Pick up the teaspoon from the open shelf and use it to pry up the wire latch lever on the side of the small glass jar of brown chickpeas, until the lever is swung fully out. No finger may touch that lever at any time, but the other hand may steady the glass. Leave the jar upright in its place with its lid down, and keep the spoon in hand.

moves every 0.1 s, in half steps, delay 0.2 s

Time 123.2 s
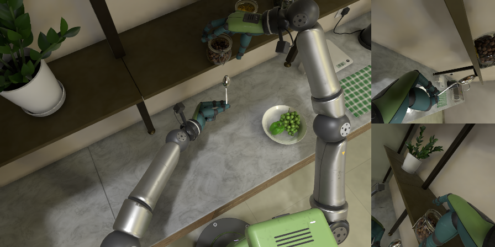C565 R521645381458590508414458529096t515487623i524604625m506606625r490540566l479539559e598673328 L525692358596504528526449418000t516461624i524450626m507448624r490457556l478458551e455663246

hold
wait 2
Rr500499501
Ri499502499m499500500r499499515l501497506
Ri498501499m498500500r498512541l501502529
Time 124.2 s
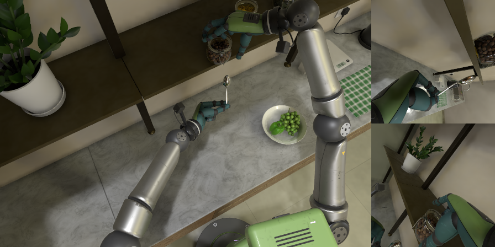C565 R521645381458590508414458528096t515487623i521602625m504606625r487581622l474565608e598672328 L525692358596504528526449418000t516461624i524450626m508448623r490457556l478458551e455663246

Rl500513495
Rl500506497 Li498505498m497511494
Rl500504498
hold
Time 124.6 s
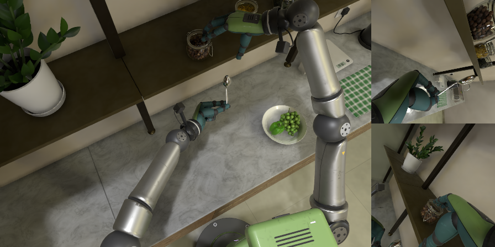C565 R521645381458590508414458529096t515487623i521606624m504606625r488607622l472602603e598673328 L525692358596504528526449418000t516461624i524449626m507448623r490457556l478458551e455663246

Li499506497m500508496
hold
hold
R498500500500504500500
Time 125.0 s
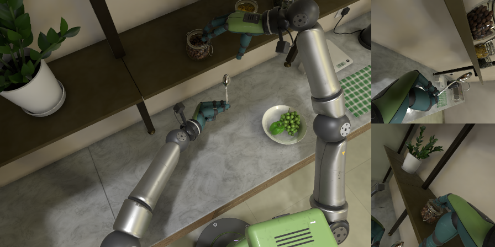C565 R521645381458590508414458529096t515487623i521606624m504606625r488607621l472604602e598673328 L525692358596504528526449418000t516461624i524449626m505449623r490457556l478458551e455663246

R494500499500508500500
R486498499500516500500e514490493
R480496497500522500500
R476496496502528500500
